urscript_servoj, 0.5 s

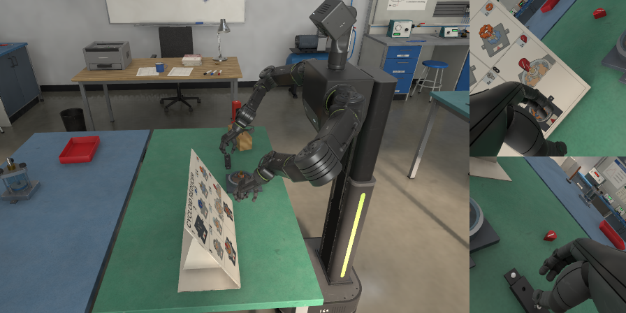R joints 53 64 -89 121 23 -49 65, 438 -205 72, 0 1 -100, 96 27 0, 20, tips 12 23 104, 20 55 105, 5 55 105, -8 34 55, -18 33 50. L joints 83 59 -126 132 13 -57 94, 396 184 89, 0 0 -100, -98 19 0, 42, tips 12 -12 104, 20 -67 105, 5 -67 105, -8 -34 55, -18 -33 50. Torso joints 795. Base. Camera 520 1141 854, -7 -86 -51, -100 8 0
servoj([0.9222, 1.1140, -1.5601, 2.1097, 0.4007, -0.8603, 1.1329]) # right
rq_move(193) # right
set_thumb([0.012, 0.023, 0.104]) # right
set_index([0.020, 0.055, 0.105]) # right
set_middle([0.005, 0.055, 0.105]) # right
set_ring([-0.008, 0.034, 0.055]) # right
set_little([-0.018, 0.033, 0.050]) # right
servoj([1.4461, 1.0254, -2.2074, 2.2959, 0.2325, -1.0034, 1.6415]) # left
rq_move(122) # left
set_thumb([0.012, -0.012, 0.104]) # left
set_index([0.020, -0.067, 0.105]) # left
set_middle([0.005, -0.067, 0.105]) # left
set_ring([-0.008, -0.034, 0.055]) # left
set_little([-0.018, -0.033, 0.050]) # left
set_torso([0.795])
set_base([0.000, 0.000, 0.0000])

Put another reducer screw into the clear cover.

servoj([0.8551, 1.1678, -1.5385, 2.0288, 0.3408, -0.7900, 1.2049]) # right
rq_move(192) # right
set_thumb([0.013, 0.023, 0.104]) # right
rq_move(121) # left
set_middle([0.005, -0.066, 0.105]) # left
set_little([-0.017, -0.033, 0.050]) # left
set_base([0.000, 0.000, -0.0001])
